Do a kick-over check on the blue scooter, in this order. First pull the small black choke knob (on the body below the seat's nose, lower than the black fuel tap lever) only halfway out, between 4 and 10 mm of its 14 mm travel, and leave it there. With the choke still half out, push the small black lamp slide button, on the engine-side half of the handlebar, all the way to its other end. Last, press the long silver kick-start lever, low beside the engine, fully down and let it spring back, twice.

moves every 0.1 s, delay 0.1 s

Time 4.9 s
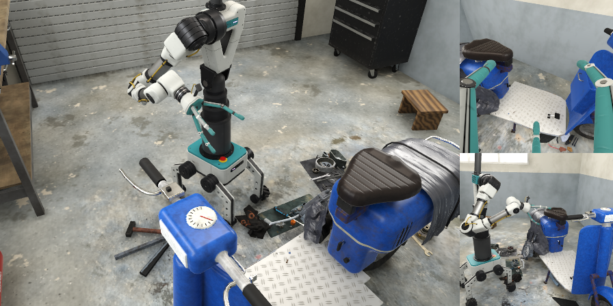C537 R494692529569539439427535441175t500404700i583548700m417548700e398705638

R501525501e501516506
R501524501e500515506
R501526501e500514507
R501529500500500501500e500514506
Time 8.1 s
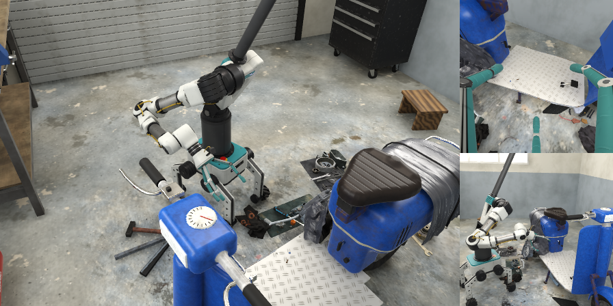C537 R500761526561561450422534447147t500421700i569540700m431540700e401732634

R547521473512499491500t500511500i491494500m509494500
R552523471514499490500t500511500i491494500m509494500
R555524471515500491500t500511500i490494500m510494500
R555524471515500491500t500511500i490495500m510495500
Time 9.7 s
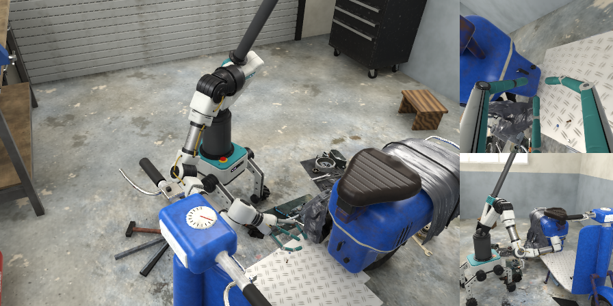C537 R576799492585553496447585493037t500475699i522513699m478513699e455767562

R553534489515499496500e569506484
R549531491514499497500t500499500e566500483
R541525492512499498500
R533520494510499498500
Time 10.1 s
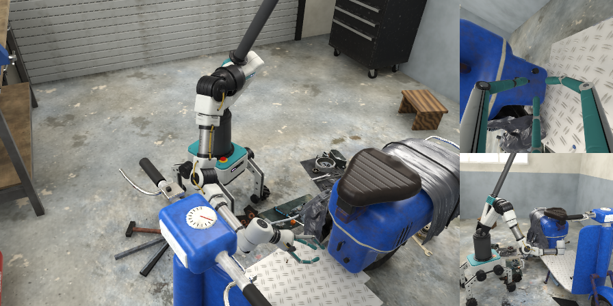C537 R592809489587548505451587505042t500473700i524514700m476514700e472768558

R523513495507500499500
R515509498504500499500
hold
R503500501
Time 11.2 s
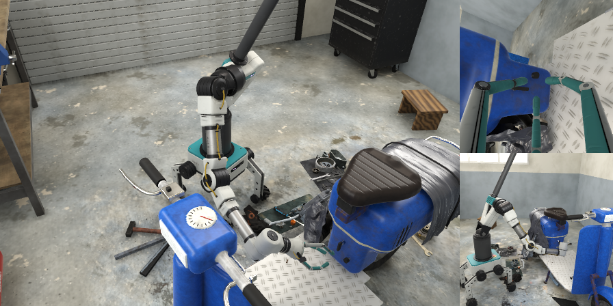C537 R600815488588546510453587512042t500473700i524514700m476514700e486766554

hold
hold
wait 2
R505501502
R512505504
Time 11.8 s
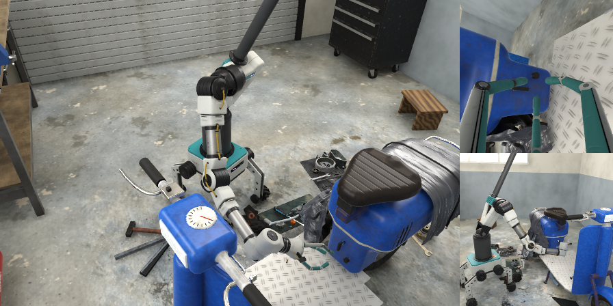C537 R600814487588546510453587513042t500473700i524514700m476514700e486766553

R524512506
R533517507
R539519507
R540519507
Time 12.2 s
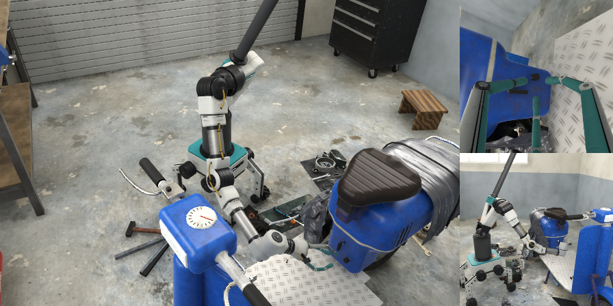C537 R608819489588546510453587513042t500473700i524514700m476514700e495764553

R534516505
R527512504
R518508503
R512504503
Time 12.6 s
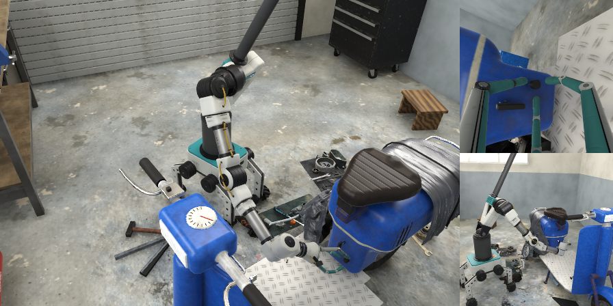C537 R619825490588546510453588513042t500473700i524514700m476514700e505761552

hold
hold
hold
hold
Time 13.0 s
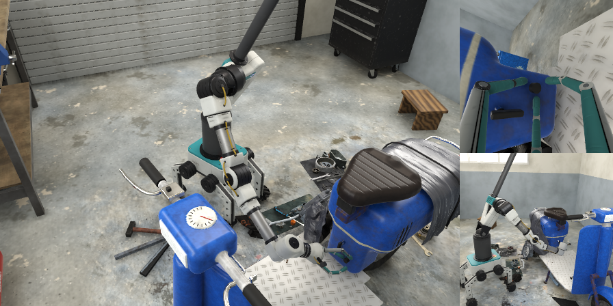C537 R622826491588546510453587513042t500473700i524514700m476514700e508760551

Rt500506500i495497500m505497500
R498498500t500511500i490494500m510494500
Rt500505499i493496498m507496498
R498497500t500518494i476486491m524486491
Rt500532487i462478480m538478480
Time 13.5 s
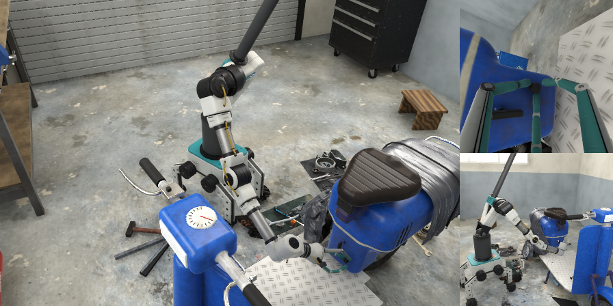C537 R622826490588546510453587513024t500481699i516509699m484509699e508760551

Rt500541481i457475473m547472471
Rt500533485i470483484m537474478
Rt500527489i476485488m531476482
Rt500529488i474484486m531473480
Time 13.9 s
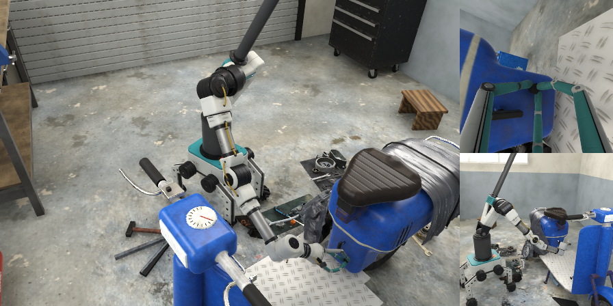C537 R622826490588546510453587513011t500485698i506504695m491510698e508760551

Rt500532486i471483484m534471478
Rt500531487i473484486m532471480
R498497501t500530487m531470480
R497497500i474484487
R496497500t500529488i475485487m530470480
R495497499
R494497498i476486488m529470481
R494497498t500528489m528470481
R494497498i477487489m528469481
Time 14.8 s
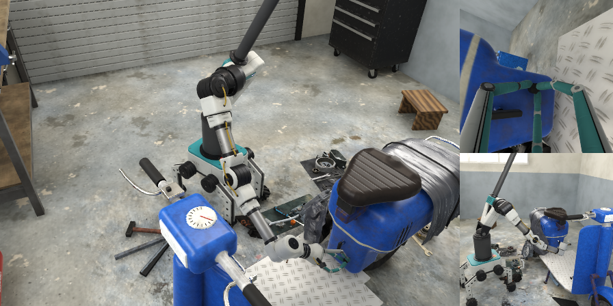C537 R621826490588546510453587513011t500484698i506503695m490509698e508760551

Ri478488490m527470482
Rt500527489i480489490m526470482
Ri481490491m525470483
Rt500526490i483491492m524471483
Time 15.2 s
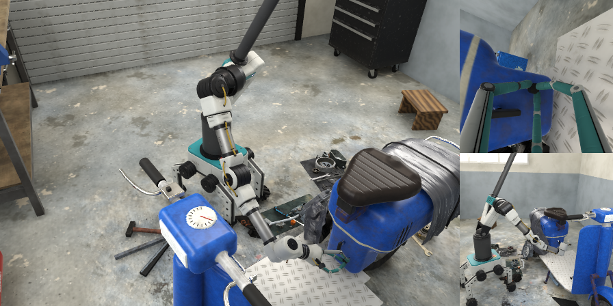C537 R620827489588546510453587512011t500484698i505503696m489508698e508759550

Rt500525490i483492492
Ri484492493m523471484
Rt500519493i488494495m521483489
Rt500507498i496498498m506492497
Rt500499500i501500500m499500500
Rt500499500i501500500m499500500
Rt500498500i502501500m499500500
Ri503502500m499500499
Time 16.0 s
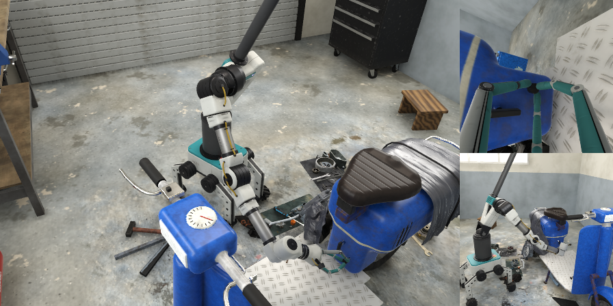C537 R620826489588546510453587513015t500482698i506503696m486510699e507759550

Rt500494500i508504501m495502500
Rt500491500i513508502m490504500
Rt500493501i512507503m492503501
Rt500498501i509505502
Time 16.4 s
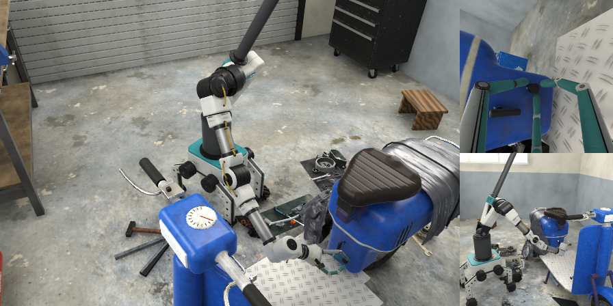C537 R620826489588546510453587513034t500473698i517510697m479513699e507759550

R499497502
R496495501
R491493501
R481488499
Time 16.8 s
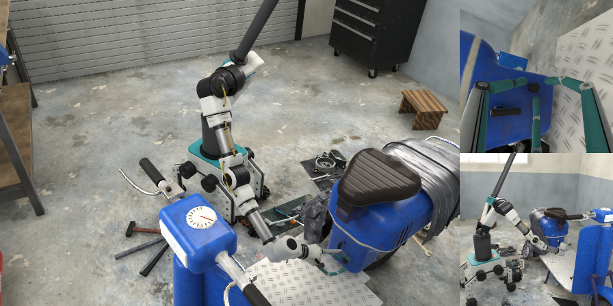C537 R619826489588546510453587513041t500473699i523513699m477513699e506760551

R472482499
R462476498
R458472498e460511504
R462475499e466508503
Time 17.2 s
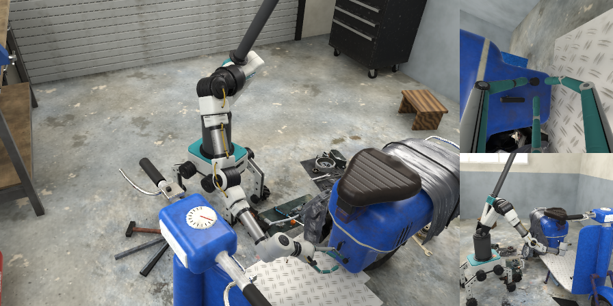C537 R608819488588546510453587512041t500473699i523513699m477513699e493764552

R471480499e477504502
R483488500
R492493500
hold
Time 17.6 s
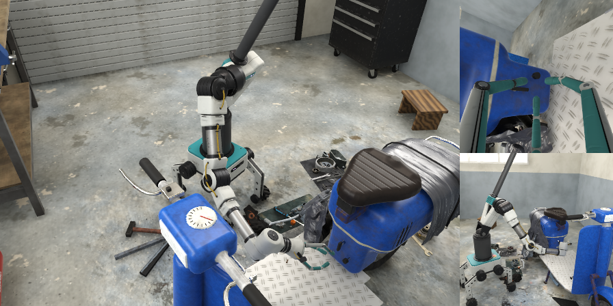C537 R600814487588546510453587512041t500473699i523513699m477513699e486766554

hold
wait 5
R497495502501501501500t500505500i496498500m504498500
R493491503501502502500t500511500i491495500m509495500
R485484504503504504500t500511500i491495500m510494500
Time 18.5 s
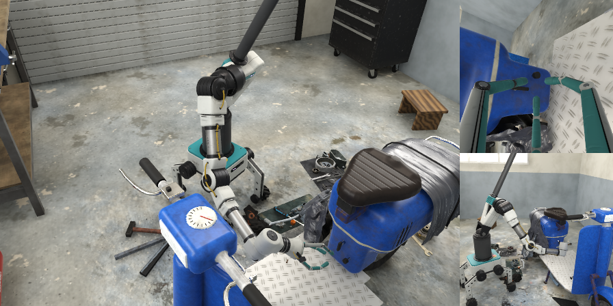C537 R600814488588546510453587513038t500475699i522512699m478513699e485766554

R477477506504506505500t500511500i491495500m510494500
R467469507506508507500t500504499i496498499m504497499
R459461509508511509500t500517493i479488491m520488491
R454457510508512510500t500503501i498499501m503499501e446491499
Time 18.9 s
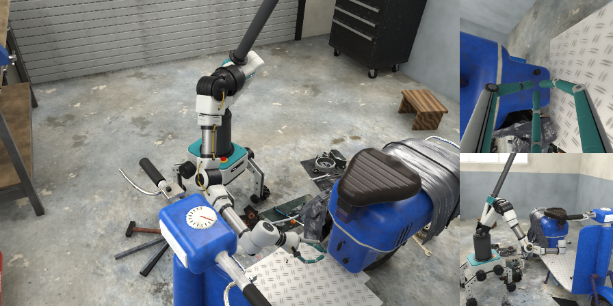C537 R593808489586551507449584520012t500488699i511506699m489506699e475767555

R453455512509513510500i502501503e447487499
R453455512509513510500t500498501i500500501m501500501e451484498
R452454512509514510500t500499500i500500501m499500500e453480495
R452454511509515510500
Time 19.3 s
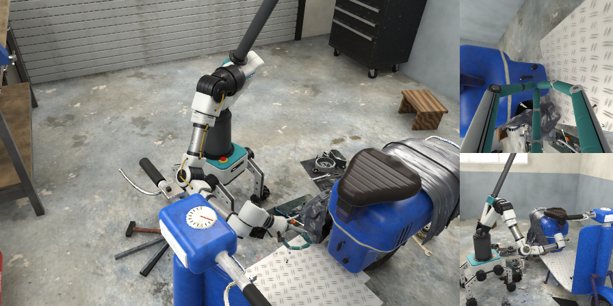C537 R575793492579561498444573538003t500492699i507504698m494504699e451761554

R452455512508515509500
R453455511508515509500
R453455511507515509500
R453453511507516509500e470475495
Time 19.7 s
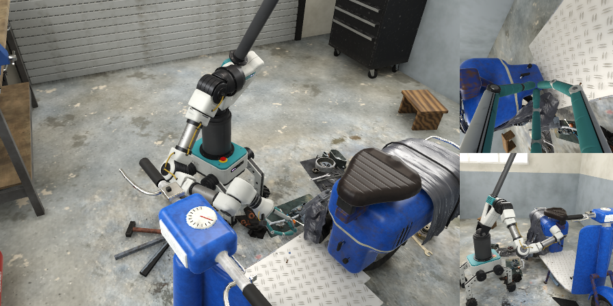C537 R558778495571570491444563554005t500491699i508504700m493504699e436752553

R453452510507516508500
R456450507507516508500
R460448502506515507500
R465445498505515507500
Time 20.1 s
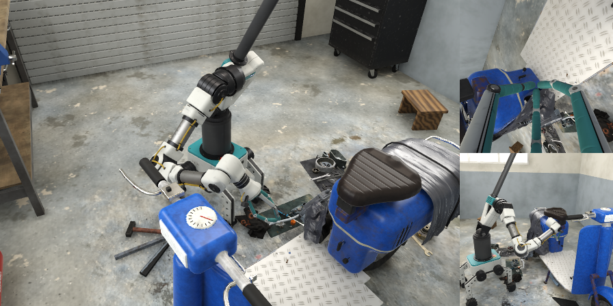C537 R544765498563577485450554567005t500491699i508504700m493504699e429746552

R469443494505514507500
R472441491504514506500
R473440489504514506500
R474439488503514506500
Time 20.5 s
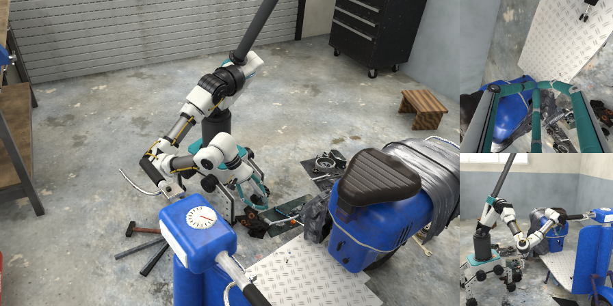C537 R531745495552583479460546579005t500491699i508504700m493504699e425731543

R474439488503514506500
R474438487503514505500
R474437488503514505500
R474437487503514505500
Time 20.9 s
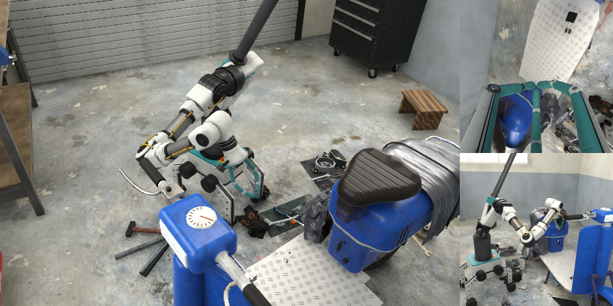C537 R522727491544586475469541586005t500491699i508504700m493504699e425719536

R474438488502514506500
R474439488502514506500
R474439488502514505500
R474439488502515505500
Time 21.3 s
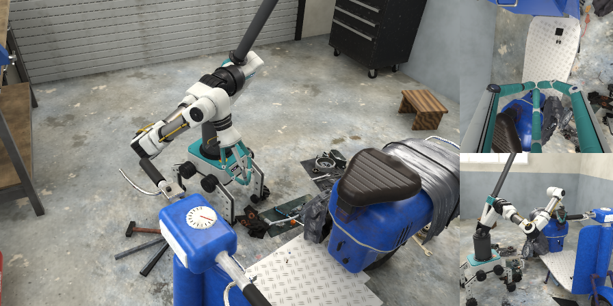C537 R513707486534589471481537591005t500491699i508504700m493504699e424699530

R474439487502515505500
R474438488502515505500
R474437487502515505500
R474438487502514505500
